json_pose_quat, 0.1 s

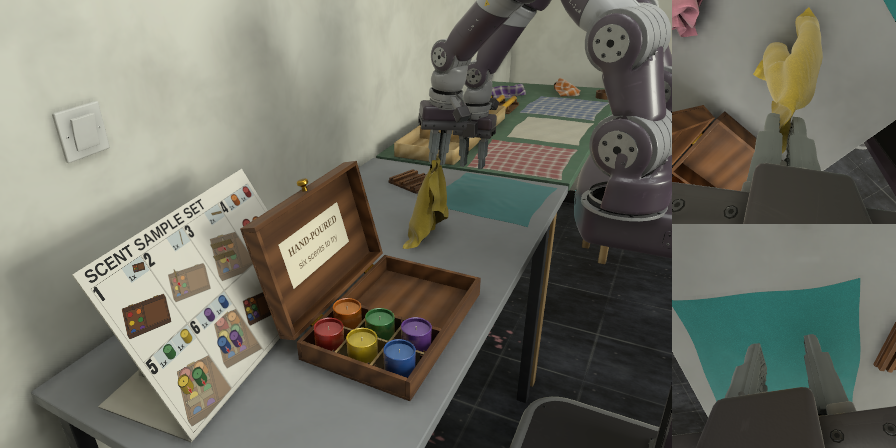R 435 -165 135, 0 1 -100, 100 0 0, 36. L 445 55 220, 12 -2 -99, -84 -54 -9, 10. Base. Camera 16 1147 650, 48 -75 -45, -85 -52 -6
{"right": {"position": [0.435, -0.165, 0.135], "rotation": [0.005, -0.707, -0.707, -0.005], "gripper": 0.036}, "left": {"position": [0.445, 0.055, 0.220], "rotation": [0.021, -0.876, 0.478, -0.057], "gripper": 0.010}, "base": [0.000, 0.000, 0.000]}

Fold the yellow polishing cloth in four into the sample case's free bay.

{"right": {"position": [0.435, -0.165, 0.134]}, "left": {"position": [0.414, 0.056, 0.202], "rotation": [0.010, -0.877, 0.478, -0.034], "gripper": 0.006}}
